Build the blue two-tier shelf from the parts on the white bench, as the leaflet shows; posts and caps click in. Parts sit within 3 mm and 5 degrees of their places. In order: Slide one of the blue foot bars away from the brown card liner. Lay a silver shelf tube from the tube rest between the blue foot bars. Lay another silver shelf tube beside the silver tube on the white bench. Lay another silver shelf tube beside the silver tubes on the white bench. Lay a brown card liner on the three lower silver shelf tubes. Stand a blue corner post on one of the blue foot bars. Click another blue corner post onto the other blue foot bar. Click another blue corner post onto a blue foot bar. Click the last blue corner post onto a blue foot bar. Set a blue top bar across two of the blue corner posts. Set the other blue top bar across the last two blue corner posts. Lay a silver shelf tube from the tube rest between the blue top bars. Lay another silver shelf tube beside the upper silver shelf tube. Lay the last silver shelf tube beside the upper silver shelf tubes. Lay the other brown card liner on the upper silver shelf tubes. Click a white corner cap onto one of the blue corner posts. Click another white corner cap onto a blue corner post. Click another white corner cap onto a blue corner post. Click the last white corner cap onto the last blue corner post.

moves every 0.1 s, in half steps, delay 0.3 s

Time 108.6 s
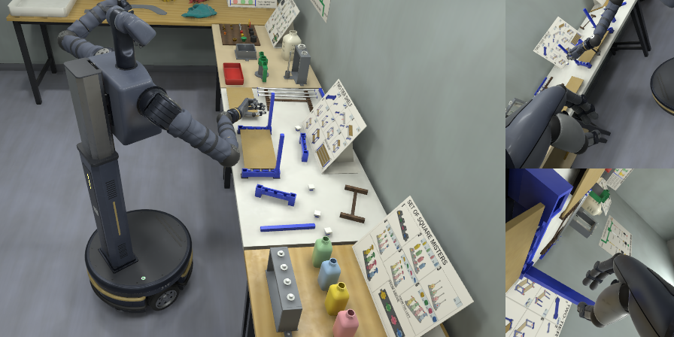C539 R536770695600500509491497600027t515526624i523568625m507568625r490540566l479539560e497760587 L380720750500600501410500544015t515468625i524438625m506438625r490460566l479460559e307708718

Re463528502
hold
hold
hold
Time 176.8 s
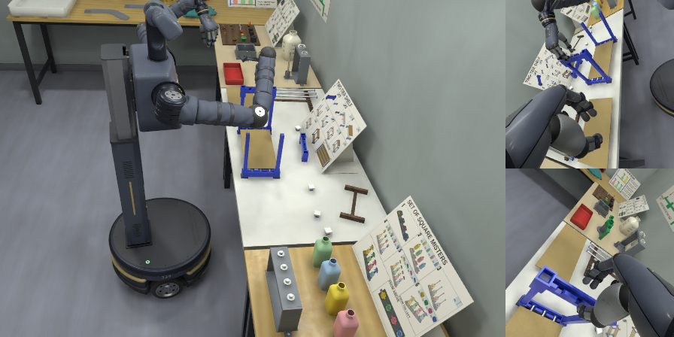C539 R528735695501600501495499600031t515524624i524570626m506570625r490540565l479539559e522719599 L462720766500600500437501578027t515474624i523432625m507432626r490460566l479461560e385711767

Re509464484
Re510454480
Re509454481
Re506458484
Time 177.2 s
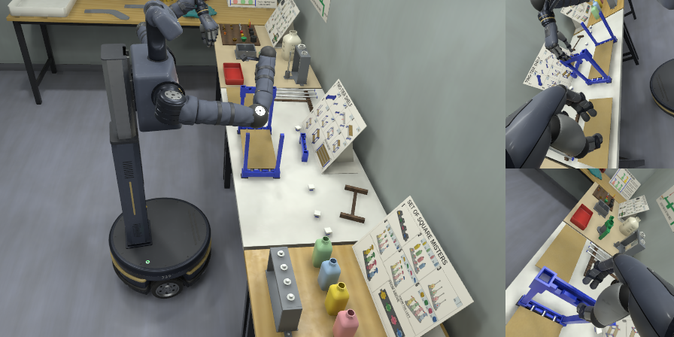C539 R528735695500600501495499600031t515524624i524570626m506570625r490540566l479539560e522718599 L462720766500600500437501578027t515474624i523432625m507432626r490460566l479461560e385711767

hold
hold
hold
hold
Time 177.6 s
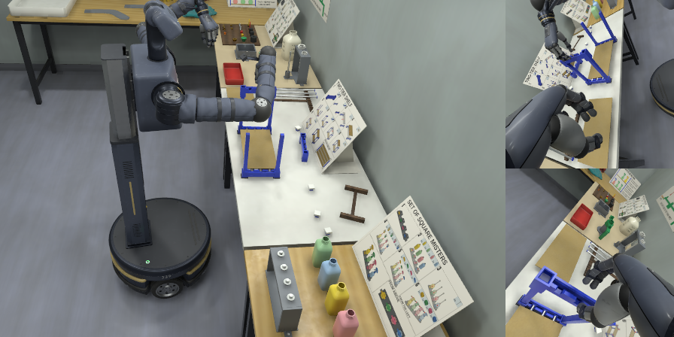C539 R528734695501600501495499600031t515524624i524570626m506570625r490540566l479539560e524708595 L462720766500600500437500578027t515474624i523432625m507432626r490460566l479461560e385711767

R507478498500506500500
R517456496500514500500
R539446495498524499500
R565450490500530500500
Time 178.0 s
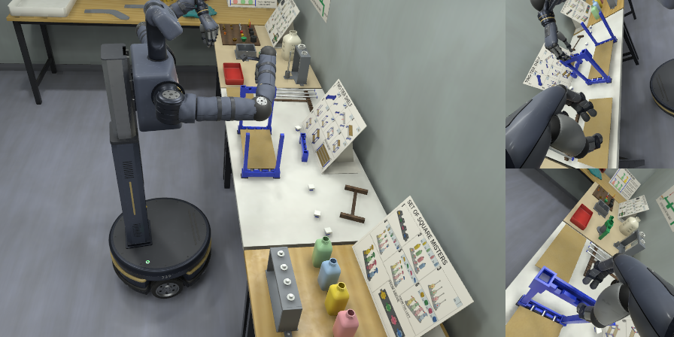C539 R528734695500600501495499600031t515524624i524570626m506570625r490540566l479539560e524708594 L462720766500600500437500578027t515474624i523432625m507432626r490460566l479461560e385711767

R581466486500534500500
R589486480500536500500e499476492
R586502477500538500500
R582512476500538500500
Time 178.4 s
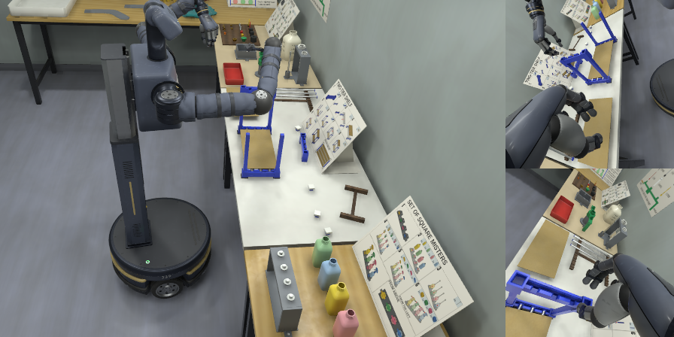C539 R537724694501600501512499599031t515524624i524570626m506570625r490540566l479539560e524701595 L462720766500600500437501578027t515474624i523432625m507432626r490460566l479461560e385711767

R574520477498536499500
R569526476498536499500t500499500
R566530473501538498500
R562536469501538498500
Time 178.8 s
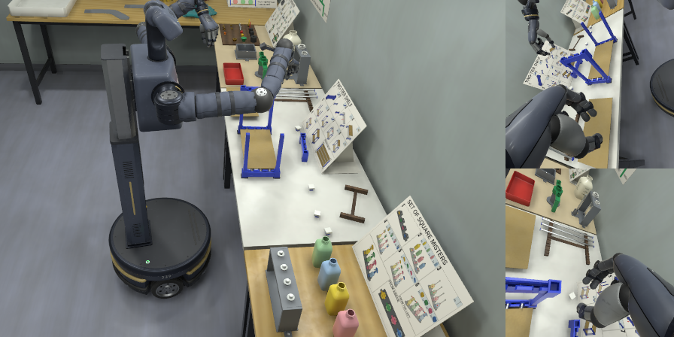C539 R558724689500600501543499590031t515524624i524570626m506570625r490540566l479539560e524698594 L462720766500600500437500578027t515474624i523432625m507432626r490460566l479461560e385711767

R556540467500538500500
R550546467500538500500
R546550466498536499500
R539554465498536499500e501516487
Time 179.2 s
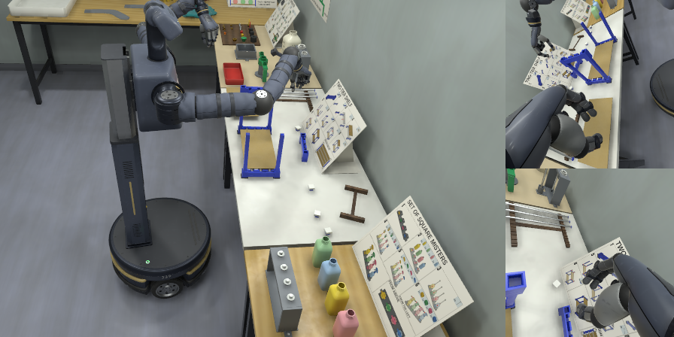C539 R572731683500600501566499575032t515523624i524570626m506570625r490540566l479539560e524700592 L462720766500600500437501578027t515474624i523432625m507432626r490460566l479461560e385711767

R533558462500538500500e501516487
R529564461500538500500e499524486
R522570460500536500500e501526487
R515574462500536500500
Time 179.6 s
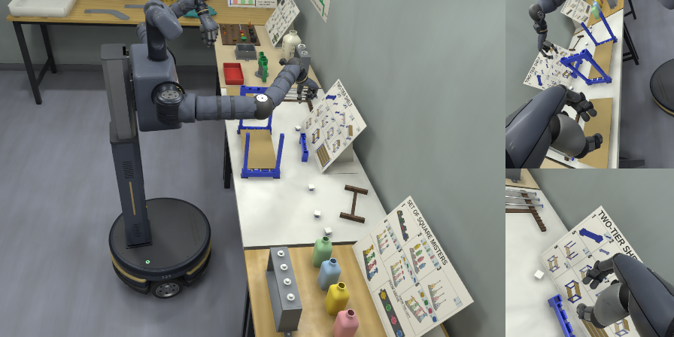C539 R582743675500600500585500553032t515523624i524570626m506570625r490540566l479539560e525703591 L462720766500600500437501578027t515474624i523432625m507432626r490460566l479461560e385711767

R511580467500536500500
R506588468500536500500
R503594473498536499500
R500592479497532500500
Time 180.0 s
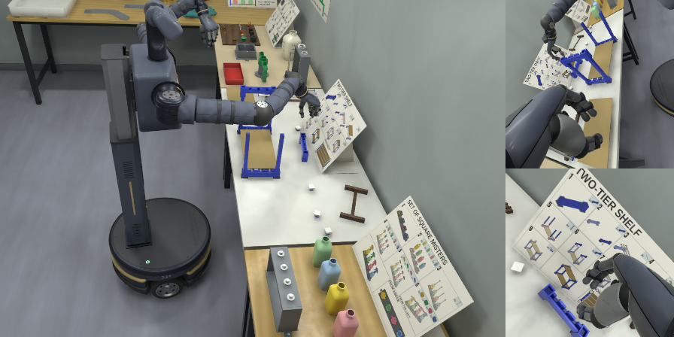C539 R586756668500600500595500530032t515523624i524570626m506570625r490540566l479539560e525709588 L462720766500600500437500578027t515474624i523432625m507432626r490460566l479461560e385711767

R498572487500522500500
R500548494500514500500e494516510
R500524497
R500506500500502500500
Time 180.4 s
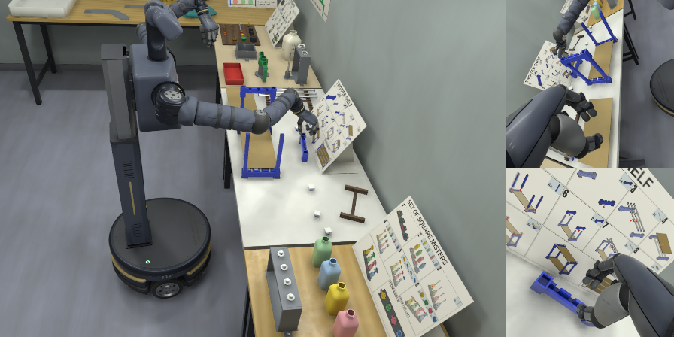C539 R587779661500600500600500502032t515523624i524570626m506570625r490540566l479539560e523719590 L462720766500600500437500578027t515474624i523432625m507432626r490460566l479461560e385711767

hold
hold
R500516500
R500534500
R498546499
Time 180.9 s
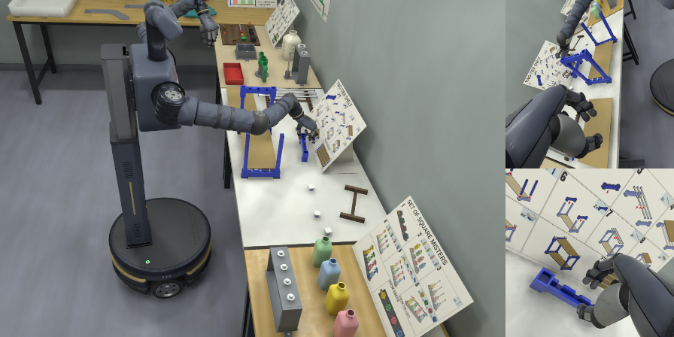C539 R587783661500600500600500497032t515523624i524570626m506570625r490540566l479539560e523722591 L462720766500600500437500578027t515474624i523432625m507432626r490460566l479461560e385711767

R500546500
R500540500
R500526500
R500514500
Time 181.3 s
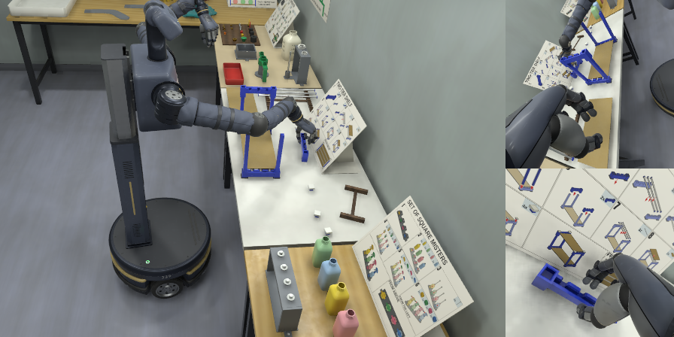C539 R587789661500600500600500498032t515523624i524570626m506570625r490540566l479539560e522725593 L462720766500600500437500578027t515474624i523432625m507432626r490460566l479461560e385711767

hold
hold
Rt500504500i500495500m500496500
Rt500505500i500494500m500495500
